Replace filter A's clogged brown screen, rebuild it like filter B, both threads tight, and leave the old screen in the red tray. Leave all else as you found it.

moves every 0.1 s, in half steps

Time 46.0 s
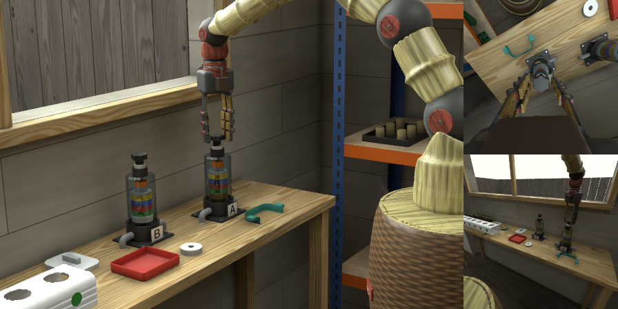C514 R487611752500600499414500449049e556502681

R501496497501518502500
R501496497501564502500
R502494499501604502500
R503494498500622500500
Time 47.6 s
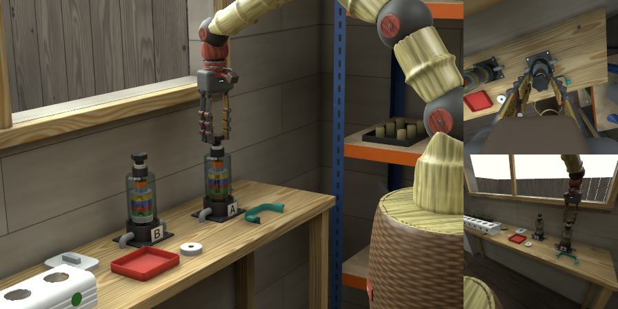C514 R487611752500600500585500553049e556502681

R502496496500624500500
R502496499498624501500
R502498499498626501500
R503496498501626502500
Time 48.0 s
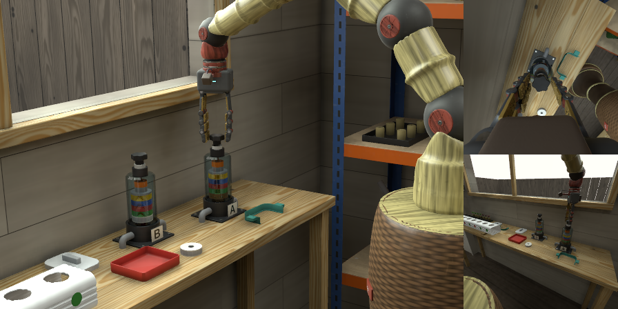C514 R487611752500600499595500470049e556502681

R502496496501626502500
R502494496501624502500
R502496496498624501500
R503496498498626501500
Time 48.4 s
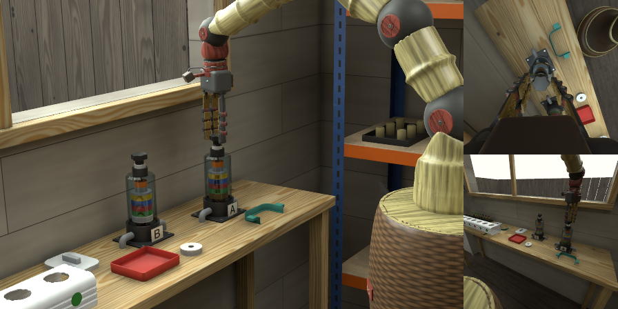C514 R487611752500600499539500408049e556502681

R502496499500608500500
R502496499500562500500
R502496496500522500500
R502496496
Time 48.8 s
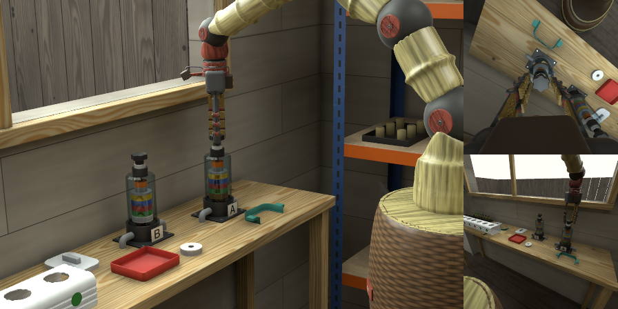C514 R487611752500600499500499400049e556502681

hold
R501496497501498502479
hold
R503496498
hold
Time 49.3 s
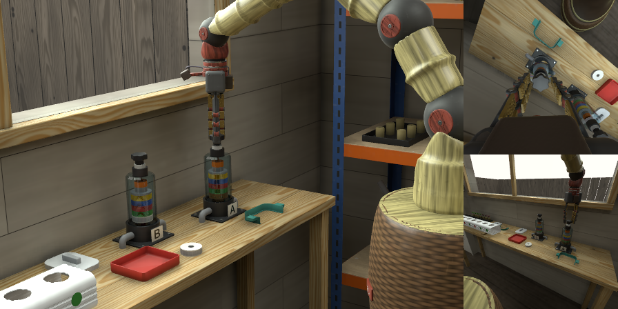C514 R487611752500600500501500400049e556502681

hold
hold
hold
hold
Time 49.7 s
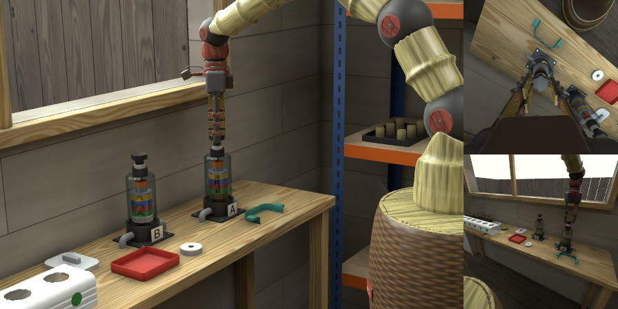C514 R487611752500600500501500400037e556502681

hold
hold
R502496499500498500500
R502496499500464500500
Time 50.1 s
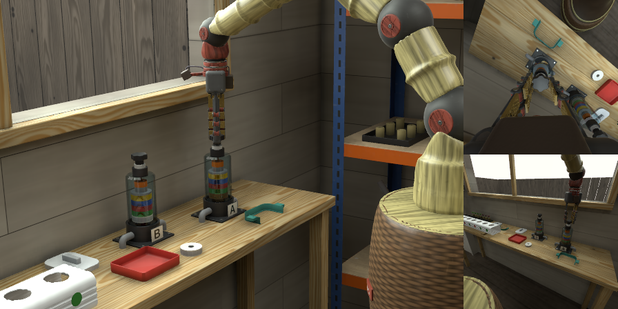C514 R487611752500600500501500400037e556502681

R502496499502420499500
R502496499502390499500
R502496499502382499500
R502496499500382500500
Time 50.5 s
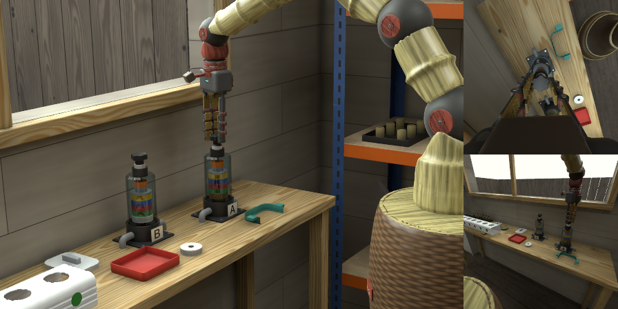C514 R487611752500600500562500421037e556502681

R503496498502382499500
R503496498502382499500
R503496498502380499500
R502496499500380500500
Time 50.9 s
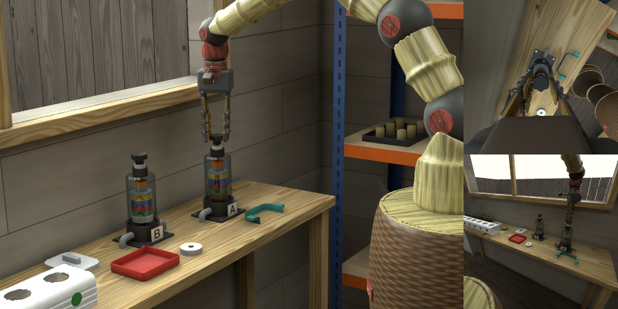C514 R487611752500600500600500492036e556502681

R502496499502382499500
R502496499502382499500
R502496499502382499500
R502496499502382499500
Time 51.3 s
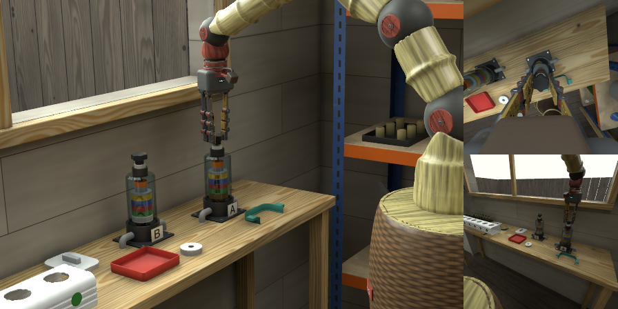C514 R487611752499600499574501568036e556502681

R502496499502382499500
R502496499502380499500
R503496498502380499500
R503494498504382500500
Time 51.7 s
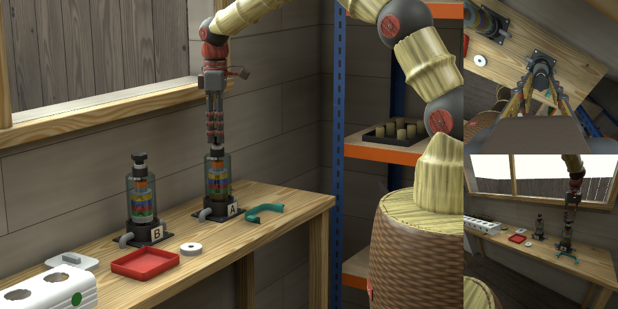C514 R487610752500600499500501600036e556502682

R503494498503382501500
R502494499503382501500
R502492499503382501500
R502492499503380501500
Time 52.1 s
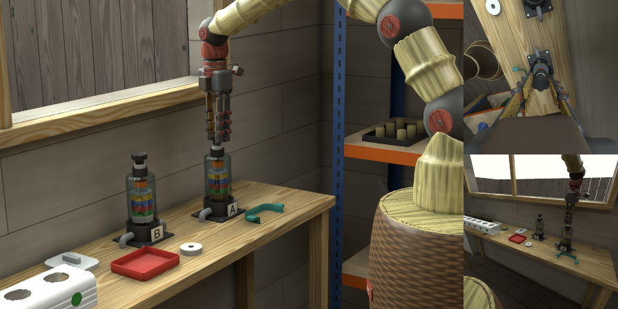C514 R487610752500600499427501569036e556502682

R502490499503384501500
R502490499503418501500
R502492496503462501500
hold
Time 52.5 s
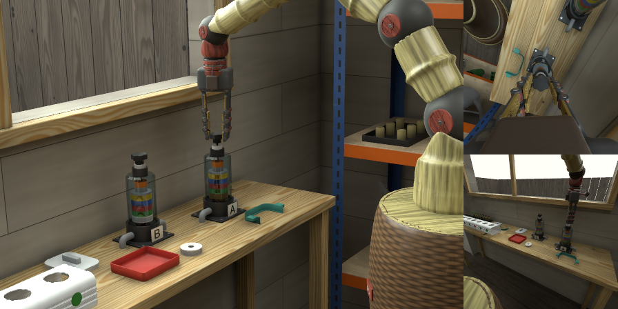C514 R487610752500600500402500518036e556502681

hold
hold
R504476495500502500500
R505456490500504500500
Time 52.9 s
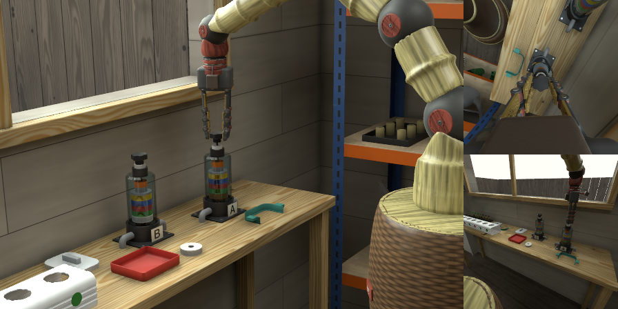C514 R487608752500600500402500518036e557501681

R512456469500508500500
R520480445500512500500
R528516419500520500500
R531546406498528501500
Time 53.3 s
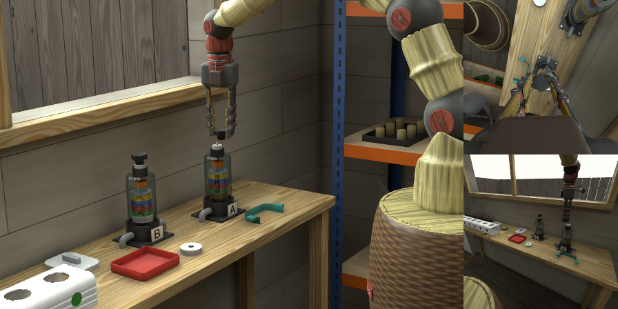C514 R491606740500600501404499529036e561494674

R534576402497532499500
R531594408497534499500
R528608419500534500500
R524616432500534500500
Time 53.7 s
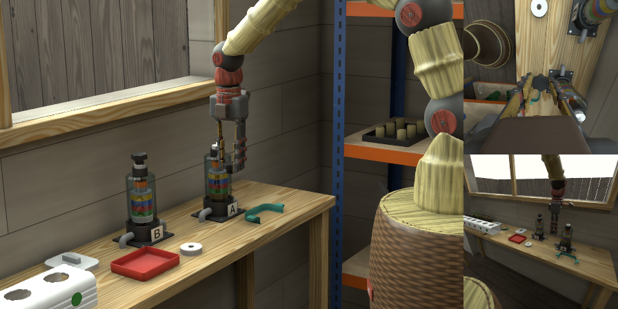C514 R497626723500600500414500550036e561493667

R519622446498534501500
R514626458498534501500
R509618473501526502500
R507602484501516502500
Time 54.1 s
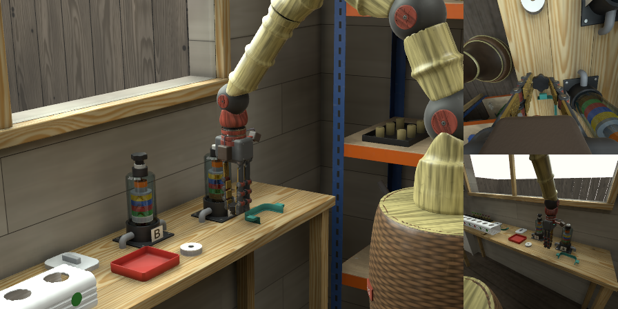C514 R499652715500600500426500567036e555502670

R503572493
R502546499
R502524499
R503516498
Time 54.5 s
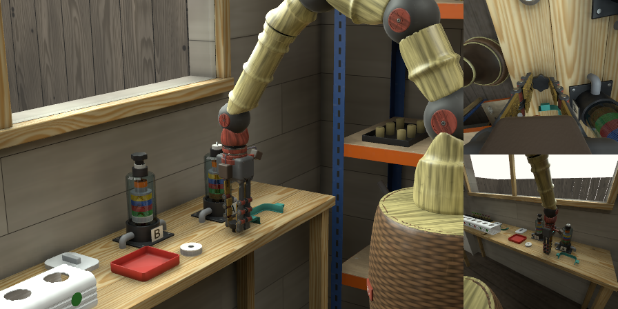C514 R500661715500600500427500568036e551509673

R501506497500502500500
R502502499
R502502499500500500500
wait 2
R502496499500500500500
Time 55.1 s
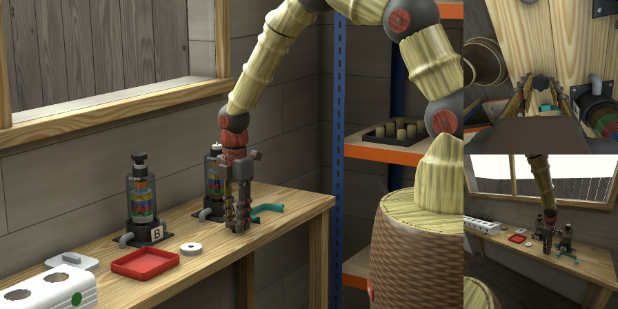C514 R500661715500600500427500569036e550509674

hold
hold
hold
hold
R503496498500500500521
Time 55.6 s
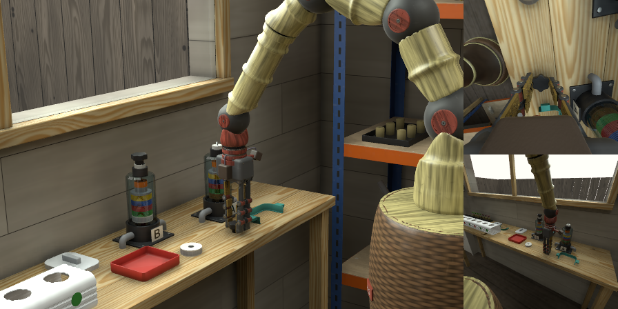C514 R500661715500600500427501569036e551509674

hold
hold
R501496497
hold
hold
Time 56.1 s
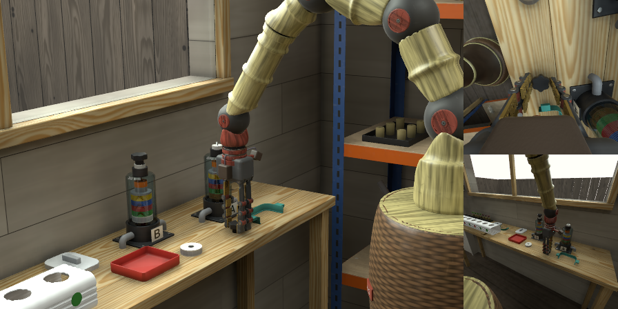C514 R500661715500600499427501569048e551509674

hold
hold
R502492499
R502472499
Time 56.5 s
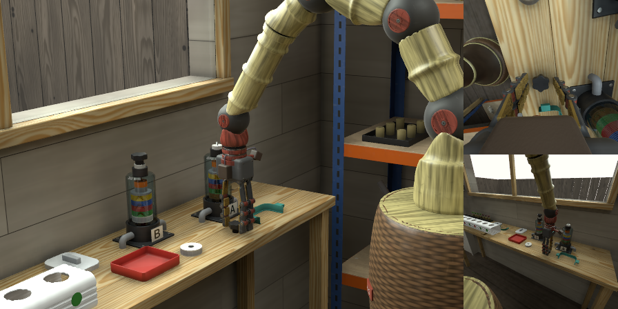C514 R500661715500600499427501569058e551509674

R502444499501504502500
R501408502501526502500
R501386506500552500500
R495376519500580500500
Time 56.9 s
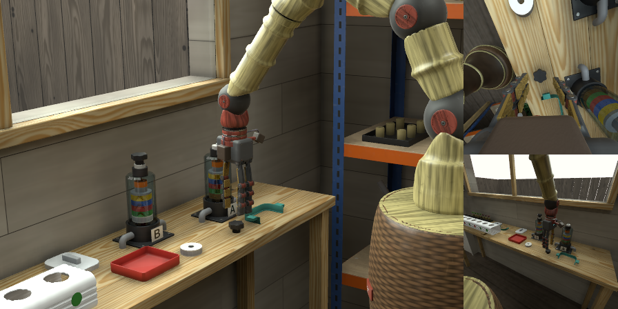C514 R499646716499600500440499580058e556500669

R493380530499600498500
R487388543497610499500
R484392554498612501500
R480400566500612500500
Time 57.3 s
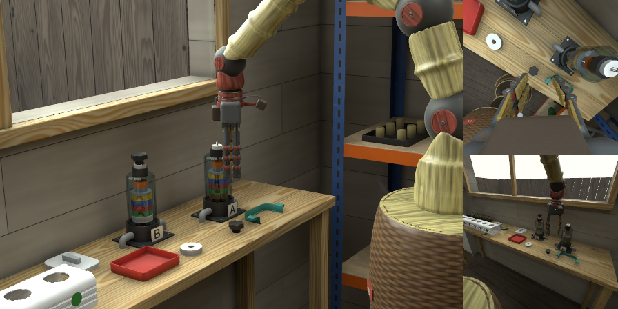C514 R497624724499600500508500600058e562492667

R478408575500612500500
R474424584500610500500
R473442589500604500500
R473468587500586500500
